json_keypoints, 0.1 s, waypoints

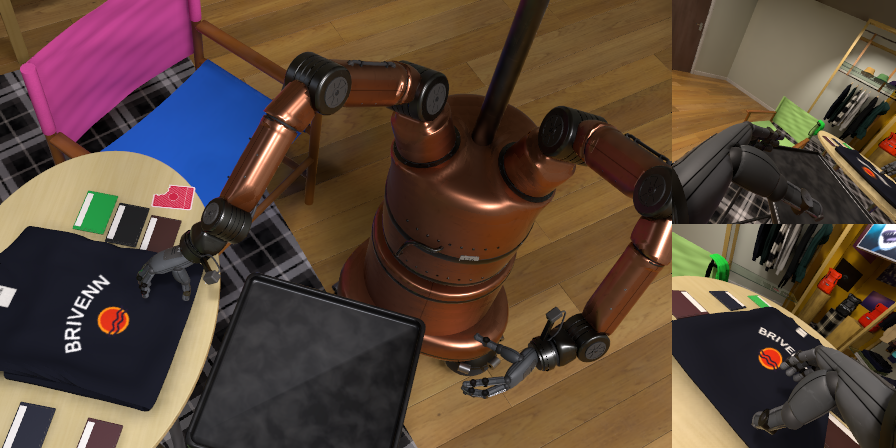R 591 -507 888, 31 3 -95, 23 -97 4, 63, tips 12 2 105, 17 77 106, 3 77 105, -10 78 102. L 554 87 927, -2 -98 -18, -100 1 3, 81, tips 13 10 103, 18 -89 104, 3 -89 105, -11 -90 102. Camera 1209 -97 2262, -54 -9 -84, -29 95 8
{"right": {"points": [553.2, -511.5, 1001.9, 581.3, -467.2, 886.4, 600.0, -547.7, 889.6], "thumb": [12.5, 1.8, 104.7], "index": [17.5, 77.2, 105.6], "middle": [3.3, 77.4, 105.4], "ring": [-10.5, 78.2, 102.3]}, "left": {"points": [556.4, 205.4, 948.2, 504.2, 87.9, 928.5, 604.8, 86.8, 925.3], "thumb": [12.6, 10.3, 103.3], "index": [17.8, -89.0, 104.3], "middle": [3.3, -89.5, 105.3], "ring": [-10.6, -90.1, 102.1]}}

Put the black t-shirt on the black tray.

{"right": {"points": [588.7, -515.3, 977.6, 601.8, -474.7, 858.0, 623.1, -554.8, 862.0], "thumb": [12.8, 1.8, 104.7], "index": [17.4, 77.3, 105.5], "middle": [3.4, 76.8, 105.4], "ring": [-10.5, 78.8, 102.3]}, "left": {"points": [555.8, 205.5, 948.4, 503.5, 88.0, 928.6, 604.0, 86.9, 925.3]}}
